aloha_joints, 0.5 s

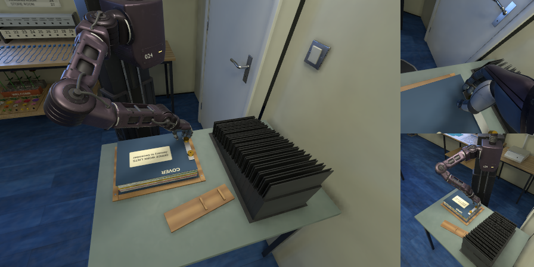R joints 74 54 -118 122 60 -26 -6, 324 -83 82, 0 0 -100, 13 99 0, 22, tips 13 22 104, 18 56 105, 4 56 105, -10 62 103, -23 58 92. Torso joints 738. Base. Camera 703 -518 660, -39 61 -70, 81 59 6
[1.285, 0.934, -2.062, 2.133, 1.056, -0.447, -0.098, 0.27, 0.013, 0.022, 0.104, 0.018, 0.056, 0.105, 0.004, 0.056, 0.105, -0.010, 0.062, 0.103, -0.023, 0.058, 0.092, 0.738, 0.000, 0.000, 0.000]

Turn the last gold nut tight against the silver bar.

[1.372, 0.842, -2.118, 2.017, 1.231, -0.391, -0.196, 0.27, 0.013, 0.022, 0.105, 0.018, 0.056, 0.105, 0.004, 0.056, 0.105, -0.011, 0.057, 0.102, -0.023, 0.058, 0.092, 0.737, 0.000, 0.000, -0.001]
